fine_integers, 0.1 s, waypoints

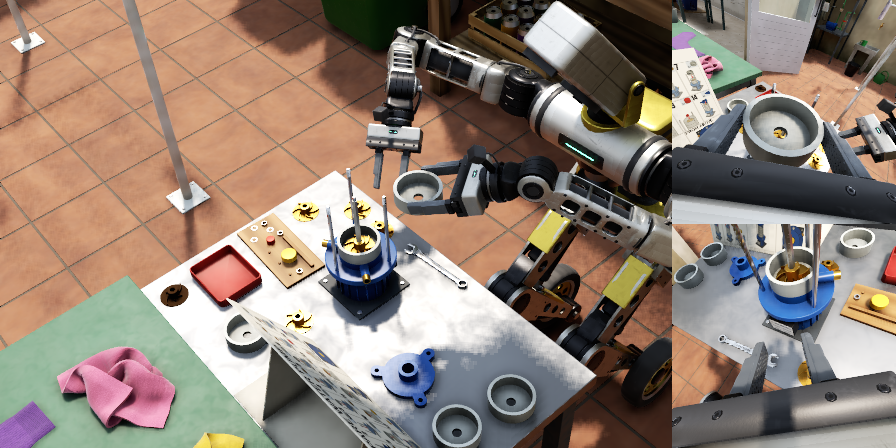R 453 -216 159, 61 46 -64, 60 -80 0, 40. L 537 -14 340, 52 -80 -31, -84 -55 0, 86. Base. Camera 1283 850 1438, -38 -59 -71, -78 62 -10
45328,-21620,15860,-24904,-8323,-11590,4001,53684,-1398,33990,19105,-10346,13811,8648,0,0,0

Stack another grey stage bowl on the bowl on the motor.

45501,-23023,13343,-24126,-9561,-11249,4001,54565,-3971,34825,19253,-10147,14007,8202,23,0,0
